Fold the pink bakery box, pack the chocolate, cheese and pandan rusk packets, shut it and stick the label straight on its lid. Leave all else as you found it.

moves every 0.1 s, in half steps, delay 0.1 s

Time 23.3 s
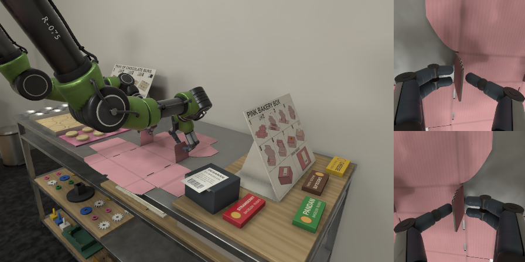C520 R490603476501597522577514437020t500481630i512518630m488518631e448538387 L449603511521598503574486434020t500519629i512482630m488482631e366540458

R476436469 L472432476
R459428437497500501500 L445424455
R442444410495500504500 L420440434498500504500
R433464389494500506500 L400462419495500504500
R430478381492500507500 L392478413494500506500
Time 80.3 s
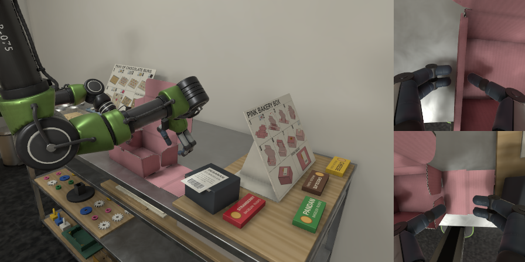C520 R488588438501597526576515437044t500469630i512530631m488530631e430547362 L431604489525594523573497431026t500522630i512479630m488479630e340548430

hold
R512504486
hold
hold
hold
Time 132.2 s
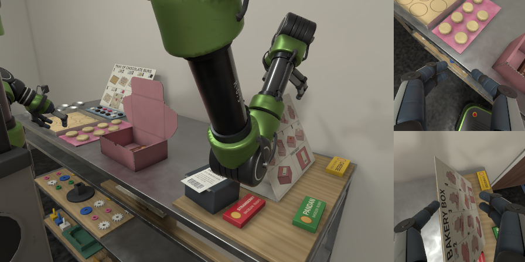C520 R577542454546577544570500429073t500454645i512544646m488545647e525558367 L371581475505579561600500493044t500531645i512470646m488471646e395570377

R647592497
R637604499496500495500
R632612498496498495500
R625620499494498494500
R619626498494498494500
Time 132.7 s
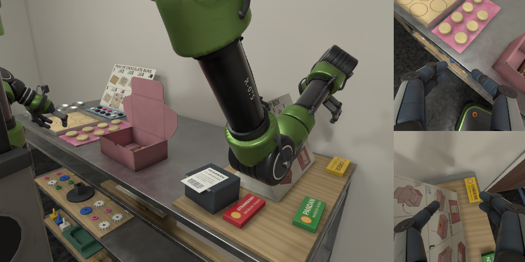C520 R607562454547577542570496429073t500454645i512544646m488545647e535555365 L371581475505579561600500493044t500531645i512470646m488471646e395570377

R614630500491498495500
R604626497491496495500
R572590498
R536550497
hold
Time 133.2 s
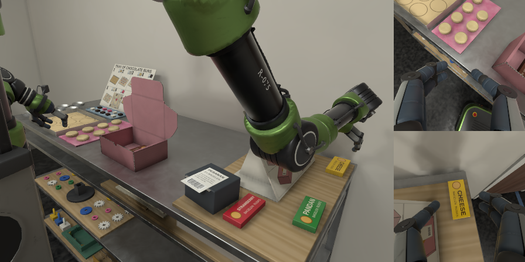C520 R628586454548578539571491431073t500454645i512544646m488545647e545548367 L371581475504579561600500493044t500531645i512470646m488471646e395570377

hold
hold
hold
hold
hold
R497498501
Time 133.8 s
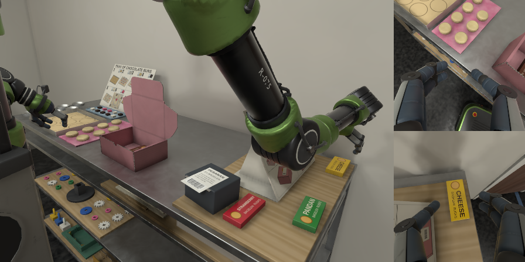C520 R629587454548578539571490431073t500454645i512544646m488545647e546547367 L371581475504579561600500493044t500531645i512470646m488471646e395570377

hold
R497498501
hold
hold
R506534506
R511570513
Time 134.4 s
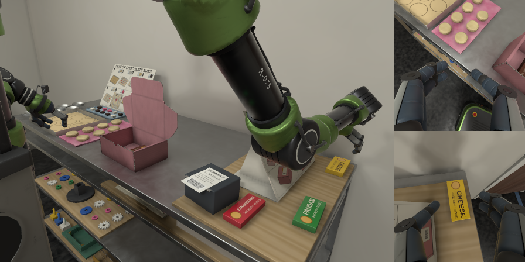C520 R629588454548578539571490431073t500454645i512544646m488545647e546547367 L371581475504579561600500493044t500531645i512470646m488471646e395570377

R516596517
R514598517
R510582510
R504560505
R500534500
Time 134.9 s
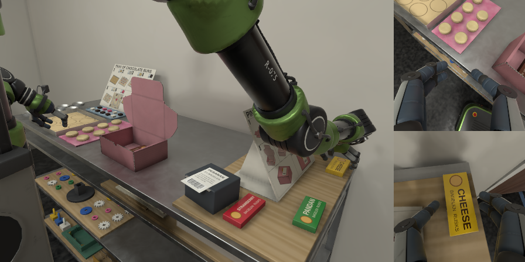C520 R632605458548578539571490431073t500454645i512544646m488545647e550542371 L371581475504579561600500493044t500531645i512470646m488471646e395570377

hold
hold
R499504497498498499500
hold
hold
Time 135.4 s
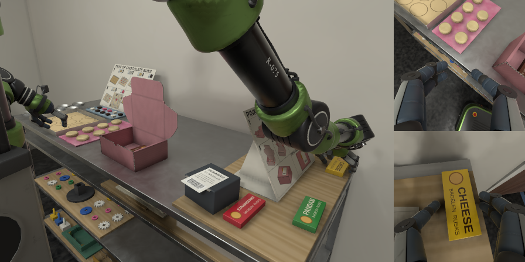C520 R632608458548578540572491431073t500454645i512544646m488545647e552540372 L371581475505579561600500493044t500531645i512470646m488471646e395570377

R497504496
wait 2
Rt500505500i500495500m500495500
hold
Rt500505500i500495500m500495500
Rt500505500i500495500m500495500
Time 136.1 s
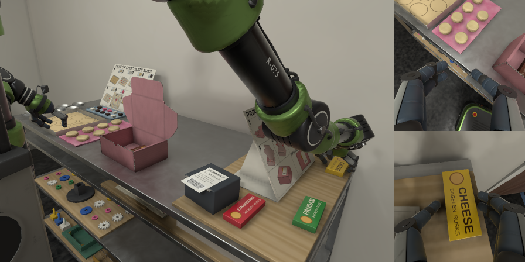C520 R632608458548578540572491431068t500456645i512541646m488541647e552540372 L370581475504579561600500493044t500531645i512470646m488471646e395570377

Rt500505500i500495500m500495500
Rt500505500i500495500m500495500
Ri500495500m500495500
Rt500505500i500495500m500495500
Rt500505500i500495500m500495500
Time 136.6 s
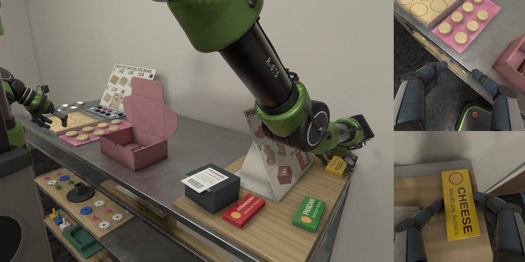C520 R632608458548578540572491431061t500457645i512534646m488535647e552540372 L370581475504579561600500493044t500531645i512470646m488471646e395570377

Rt500501500i500495500m500495499
Ri500495500m500495499
Ri500495500m500495500
Ri500495500m500496500
Ri500495500m500496500
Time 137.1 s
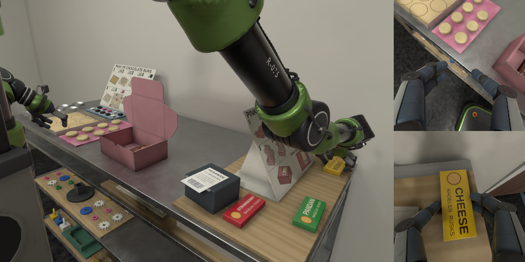C520 R632608458548578540572490431054t500457645i512527646m488530646e552540372 L371581475504579561600500493044t500531645i512470646m488471646e395570377

Ri500496500m500495500
Ri500495500
Ri500495500m500495500
Rt500501500i500495500m500495500
Ri500495500m500495500
Ri500495500m500494500
Ri500494500m500499500
Ri500494499
Rt500501500i500493499
Rt500502500i500497499m500498499
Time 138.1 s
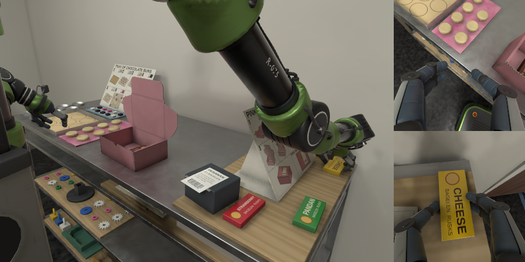C520 R632608458549578539572489431050t500456645i512520647m488526647e552540372 L371581475504579561600500493044t500531645i512470646m488471646e395570377

Rt500506500i500494498m500494498
Rt500511500i500491497m500491498
Rt500513499i500489497m500490498
Rm500491498
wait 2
R490458493
R483410486
R474366481
R459352478
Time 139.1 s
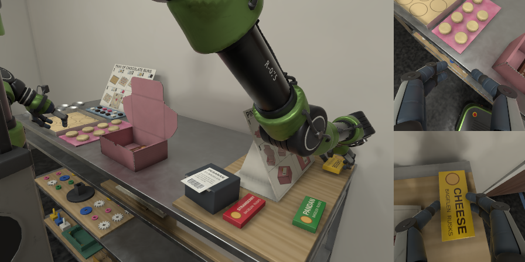C520 R631603457549578539572490431048t500458645i512520647m488525647e550543370 L371581475504579561600500493044t500531645i512470646m488471646e395570377

R436350484500502500500
R414354490
R395360496501502503500 L498500499500502500500
R385366495501502503500
R374372494501504503500
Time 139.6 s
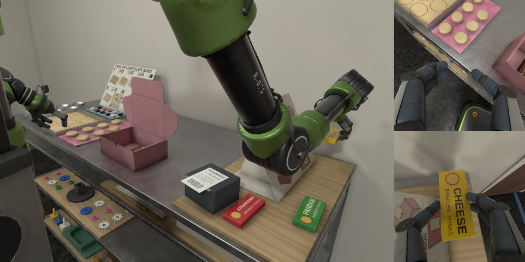C520 R618574455549578539572490431048t500458645i512520647m488525647e541551366 L371581475504579561600500493044t500531645i512470646m488471646e395570377

R367380490
R360388491500504500500
R355398488500504500500
R348408487502504501500
R342420486502504501500
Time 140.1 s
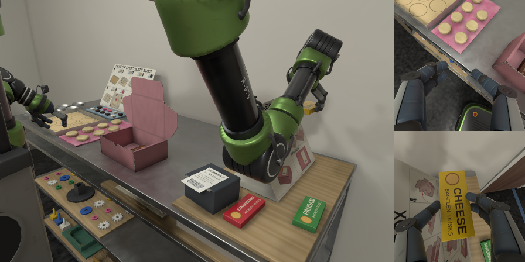C520 R592550454549578539570491429048t500458645i512520647m488525647e531556367 L371581475505579561600500492044t500531645i512470646m488471646e395570377

R336430485502506501500
R331442484
R327454484502506501500
R325468483
R324480485502506501500
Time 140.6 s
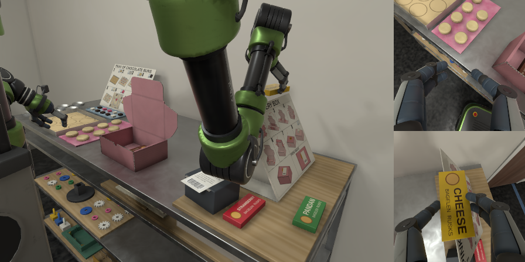C520 R559536451551578538568492427048t500458645i512520647m488525647e518559369 L370581475505579561600500492044t500531645i512470646m488471646e395570377

R324492485
R325504488500504500500
R326514490500504500500
R327524496501504498500
R330534500503504499500i500488496 L501498498
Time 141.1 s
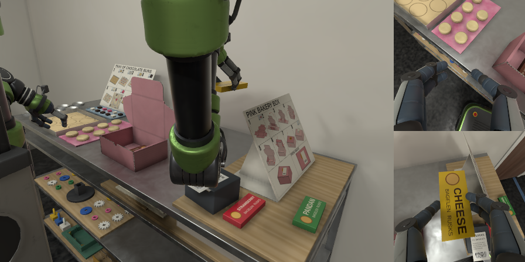C520 R523535449552577536565492424048t500458645i512520647m488525647e501562368 L370581475505579561600500492044t500531645i512470646m488471646e395570377

R333544503
R334552509
R338562515
R343568522500500500500
R348576530
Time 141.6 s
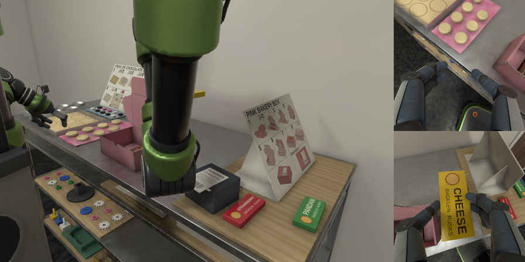C520 R488544451553577536563492423048t500458645i512520647m488525647e487564362 L370581475505579561600500492044t500531645i512470646m488471646e395570377

R352580539499498502500
R359588547499496502500
R368592556499494502500
R377596568499492502500
R387598580499492502500
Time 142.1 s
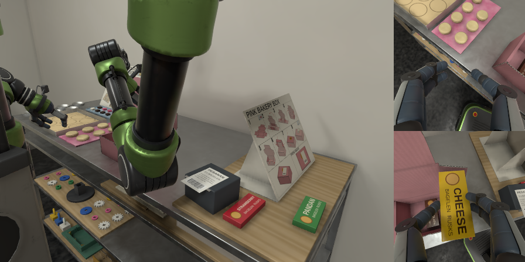C520 R458561460554577535564491423048t500458645i512520647m488525647e478562363 L370581475505579561600500492044t500531645i512470646m488471646e395570377

R396600592496490503500
R410594595496490503500
R440568570498490504500
R470536539
hold
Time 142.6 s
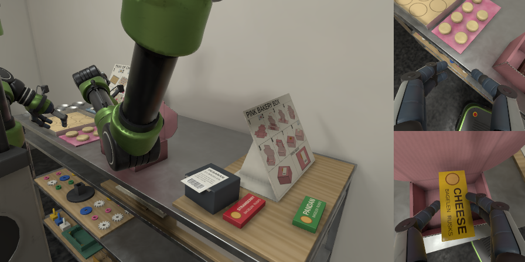C520 R437580477552578536568489427048t500458645i512520647m488525647e468553374 L370581476505579561600500492044t500531645i512470646m488471646e395570377

hold
R503498499
hold
R508510502500498500500
R521530502503494499500
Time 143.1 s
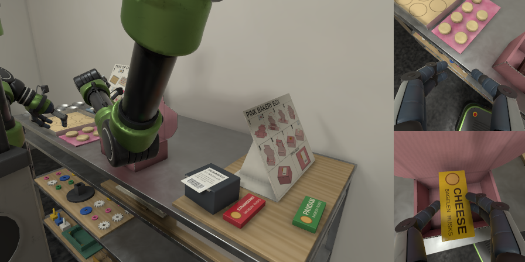C520 R436582479550578537569490428048t500458645i512520647m488525647e468553375 L370581475505579561600500492044t500531645i512470646m488471646e395570377

R530554503
R529576502503494499500
R518586501
R510590498
R504580497
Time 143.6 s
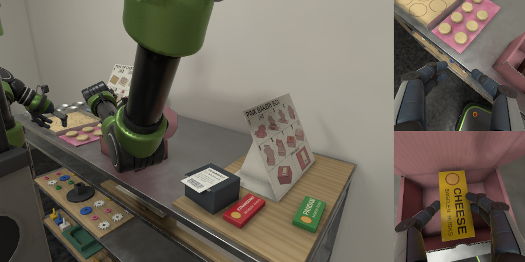C520 R440593480549577540571490431048t500458645i512520647m488525647e471555372 L370581475505579561600500492044t500531645i512470646m488471646e395570377

R502560496
R502538496
hold
hold
R499500497
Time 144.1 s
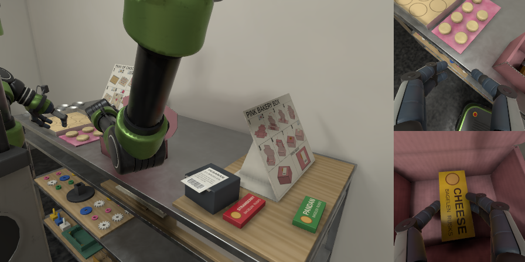C520 R441605480549577540572490431048t500458645i512520647m488525647e471556372 L370581475505579561600500492044t500531645i512470646m488471646e395570377

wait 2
Rt500509499i500491497m500494499
Rt500503500i500497499m500498500
Rt500499500i500501500m500501500
Rt500498500i500502500m500502500
Rt500497500i500504500m500503500
Rt500496500i500505500m500504500
Rt500490500i500521499m500516499
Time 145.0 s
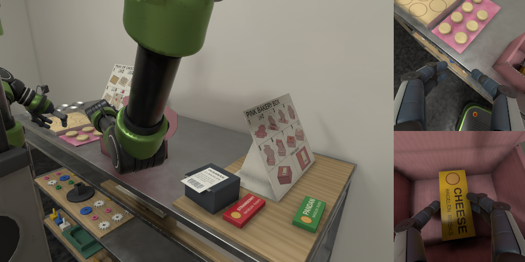C520 R440606480549577540572490431053t500455645i512522647m488529647e471556372 L370581475505579561600500492044t500531645i512470646m488471646e395570377

Rt500493500i500526498
Rt500498500i500519499
Rt500503500i500507500m500505500
Rt500506500
Rt500506500
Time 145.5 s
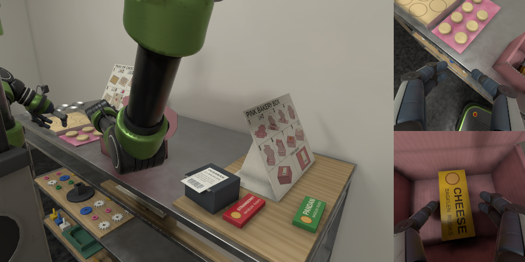C520 R441606480549577540572490431077t500450645i512545647m488544647e471556372 L370581475505579561600500492044t500531645i512470646m488471646e395570377

Ri500499500
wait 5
R504498497
hold
hold
hold
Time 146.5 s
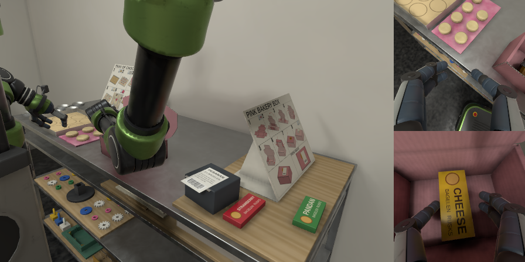C520 R441606480549577540572490431072t500455645i512544647m488544647e472556372 L370581475505579561600500492044t500531645i512470646m488471646e395570377

hold
R496472500t500499500i500501500m500501500
R492444502
R487404500501498498500
R491380488
R509380462498498499500
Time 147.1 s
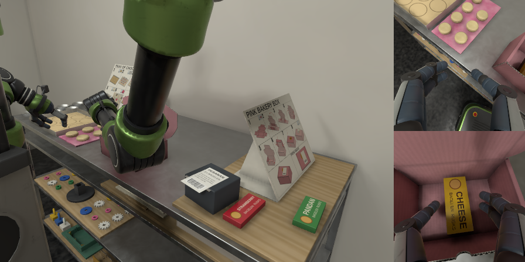C520 R439596480549577541572490431074t500454645i512545647m488545647e471555372 L370581475505579561600500492044t500531645i512470646m488471646e395570377

R537400436496496503500
R579438413495494504500
R611468399494494506500
R635488393493494505500
R643496390491494504500
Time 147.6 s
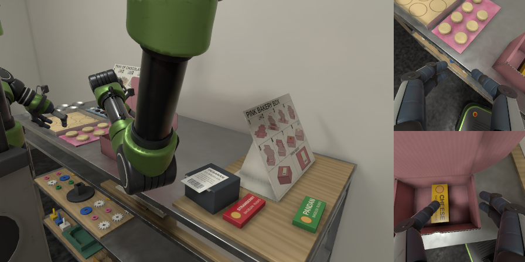C520 R451580466545579541575491434074t500454645i512545647m488545647e478562363 L370581475505579561600500492044t500531645i512470646m488471646e395570377

R645498391492494502500
R643496390492494502500
R645496391490496502500
R646496392490496502500
R647496395491496500500
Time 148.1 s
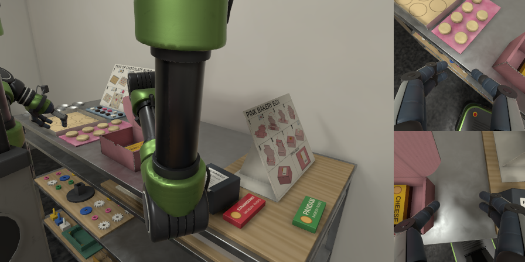C520 R480580445541583538578489439074t500454645i512545647m488545647e494569341 L370581475505579561600500492044t500531645i512470646m488471646e395570377

R647496395491498500500
R647496395492498498500
R648498398492500498500
R649500401492500498500
R650502401
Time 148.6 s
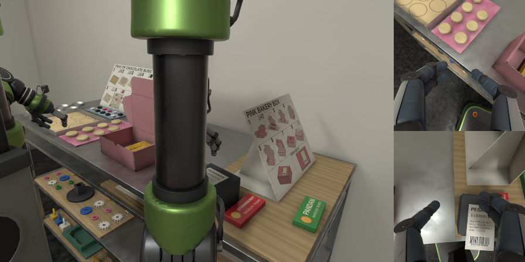C520 R510579424540585535580486441074t500454645i512545647m488545647e498570320 L370581475505579561600500492044t500531645i512470646m488471646e395570377

R651504404
R653508405497502501500
R654512408
R656516411499502502500
R657520414501504503500
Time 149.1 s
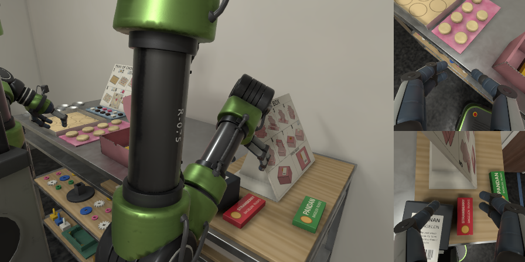C520 R541580405539586533580486442074t500454645i512545647m488545647e488568314 L370581475505579561600500492044t500531645i512470646m488471646e395570377

R659524415504504505500
R660528418506504506500
R654530424508504506500
R612524444
R564514466
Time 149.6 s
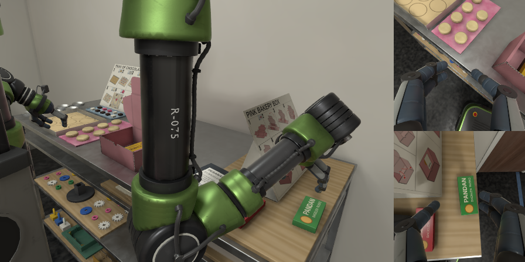C520 R572585390536586536580492440074t500454645i512545647m488545647e492570327 L370581475505579561600500492044t500531645i512470646m488471646e395570377

hold
hold
hold
R501500498500502500500
R502520501
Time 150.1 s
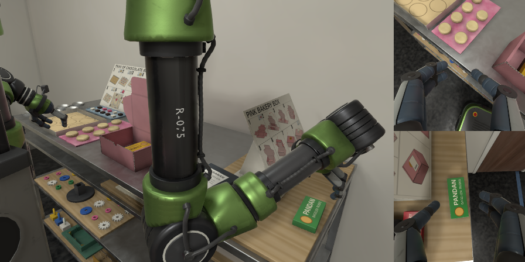C520 R577586387536586536579492440074t500454645i512545647m488545647e496570329 L370581475505579561600500492044t500531645i512470646m488471646e395570377

R502556505499502502500
R502588508
R505602512
R506594510
R505574507
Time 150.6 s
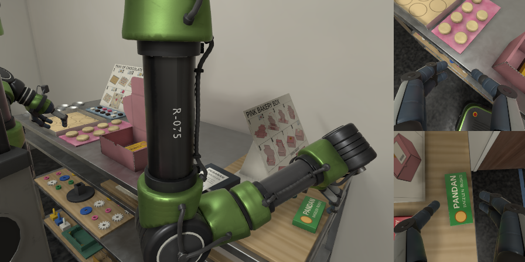C520 R578600389536587535579493439074t500454645i512545647m488545647e494570328 L371581475505579561600500492044t500531645i512470646m488471646e395570377

R504550502
R500526500
hold
hold
hold
Rt500506500i500495500m500495500
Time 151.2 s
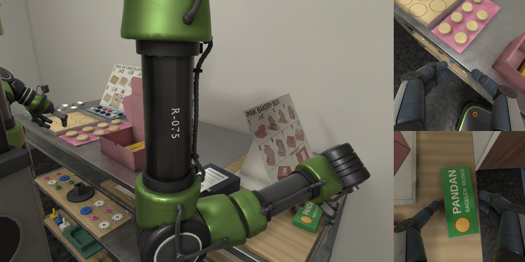C520 R578608390536586535579493439073t500454645i512545647m488545647e493570327 L370581475505579561600500492044t500531645i512470646m488471646e395570377

hold
Ri500495500m500495500
Rt500505500i500495500m500495500
Rt500505500i500495500m500495500
Rt500505500i500495500m500495500
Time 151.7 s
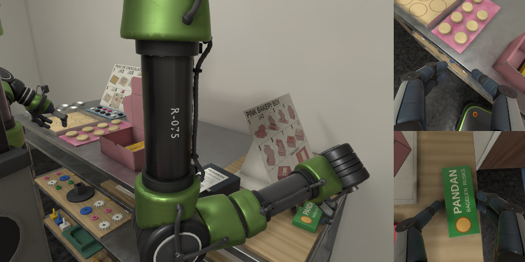C520 R578608390536586536579493439064t500458645i512539647m488539647e493570327 L370581475505579561600500492044t500531645i512470646m488471646e395570377

Rt500505500i500495500m500500499
Rt500505500i500495500
Rt500505500i500495500m500501500
Ri500501500
Rt500505500
Rt500502500i500497499m500498500
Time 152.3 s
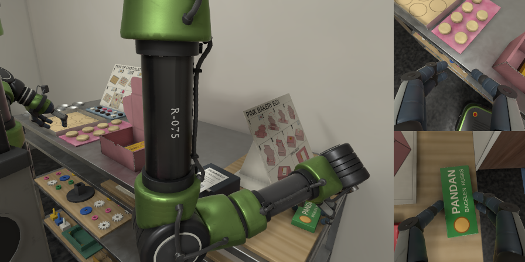C520 R578608390536586536579493439056t500463645i512534647m488540647e493570327 L370581475505579561600500492044t500531645i512470646m488471646e395570377

Rt500506499i500493499m500494500
Rt500510498i500490498m500491499
Rt500509498i500492499m500493499
Rt500510499i500490499m500492499
Rt500510498i500489498
Rt500511498
hold
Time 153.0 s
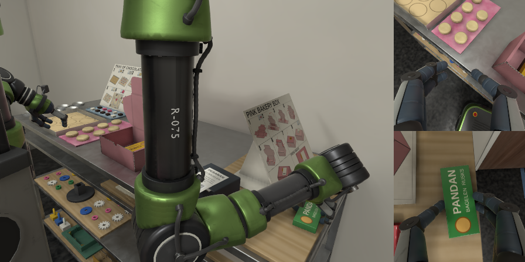C520 R578608390536586535579492439050t500466645i512532646m488535646e493570327 L370581475505579561600500492044t500531645i512470646m488471646e395570377

hold
R496454491
R486410483
R469374477497504501500i500492499m500490499
R447372476491506504500
R407396484482512508500
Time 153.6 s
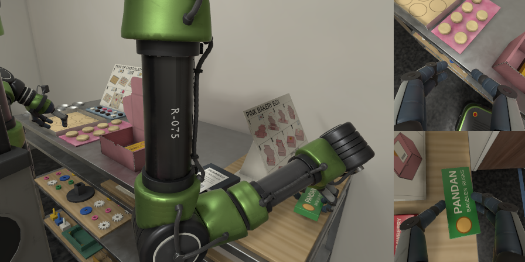C520 R575594387536587534578492438048t500468645i512529646m488536647e493570327 L371581475505579561600500492044t500531645i512470646m488471646e395570377

R371426494473516513500
R347450511468516513500
R337464524468516510500
R336472539469512506500
R339478554474508502500
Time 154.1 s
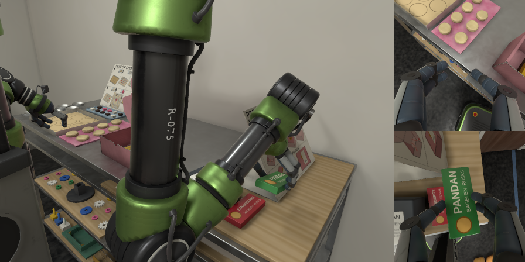C520 R548581388532594513572484433048t500468645i512529646m488536647e487569321 L370581475505579561600500492044t500531645i512470646m488471646e395570377

R343484568478504499500
R346490581481502497500
R350494590487500495500
R352496598489498494500
R357498605495496493500
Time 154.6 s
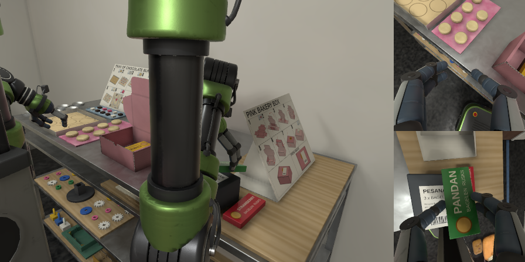C520 R517578403535594497569472434048t500468645i512529646m488536647e496570321 L371581475505579561600500492044t500531645i512470646m488471646e395570377

R360502609497496494500
R363504611502494492500
R366504614504494493500
R370504616508494493500
R372506620512494495500
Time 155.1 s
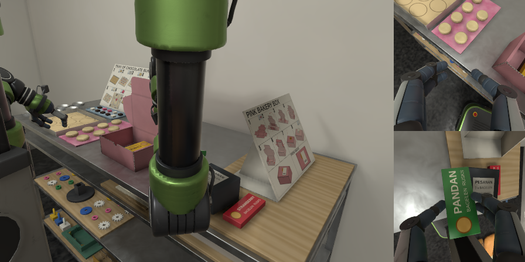C520 R490579425541591496569466436048t500467645i512529646m488536647e495569342 L370581475505579561600500492044t500531645i512470646m488471646e395570377

R374506621516492495500
R376508622518492496500
R378506621522494498500
R380506622525494500500
R380506622530496503500
